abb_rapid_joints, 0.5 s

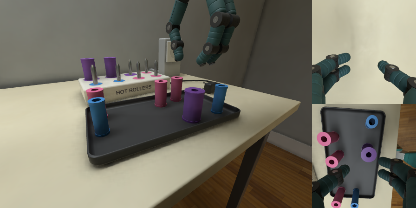R joints 101 91 -57 138 107 -92 -107, 348 -240 931, -1 -1 -100, -100 0 1, 47, tips 0 -33 145, 12 32 147, -12 32 147. L joints 91 81 -43 114 -79 103 57, 454 269 950, 0 -2 -100, 100 0 0, 46, tips 0 32 146, 12 -31 147, -12 -31 147. Torso joints 387. Base. Head -33 24. Camera 173 -50 945, 77 -50 -41, -55 -84 0
T_ROB_R: MoveAbsJ [101.1,91.3,-56.7,138.4,107.5,-91.5,-107.0], vmax, fine, tool0;
T_ROB_R: g_MoveTo 47.3;
T_ROB_R: Set_thumb [0.0,-32.8,145.4];
T_ROB_R: Set_index [11.5,31.6,146.7];
T_ROB_R: Set_middle [-11.5,31.6,146.7];
T_ROB_L: MoveAbsJ [90.9,81.4,-43.1,114.5,-79.3,103.0,56.8], vmax, fine, tool0;
T_ROB_L: g_MoveTo 45.8;
T_ROB_L: Set_thumb [0.0,32.1,145.7];
T_ROB_L: Set_index [11.5,-30.6,146.7];
T_ROB_L: Set_middle [-11.5,-31.0,146.7];
Set_torso [386.5];
Set_base [0.0,0.0,0.0];
Set_head [-33.0,23.9];

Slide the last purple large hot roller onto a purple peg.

T_ROB_R: MoveAbsJ [96.1,92.5,-58.6,141.6,102.4,-87.4,-106.6], vmax, fine, tool0;
T_ROB_R: g_MoveTo 47.7;
T_ROB_R: Set_thumb [0.0,-33.3,145.4];
T_ROB_R: Set_index [11.5,31.2,146.7];
T_ROB_R: Set_middle [-11.5,31.3,146.7];
T_ROB_L: MoveAbsJ [91.0,81.4,-43.2,114.5,-79.3,103.1,56.9], vmax, fine, tool0;
T_ROB_L: g_MoveTo 45.9;
T_ROB_L: Set_thumb [0.0,32.0,145.8];
T_ROB_L: Set_index [11.5,-30.9,146.8];
T_ROB_L: Set_middle [-11.5,-31.4,146.8];
Set_base [-0.1,0.0,0.0];
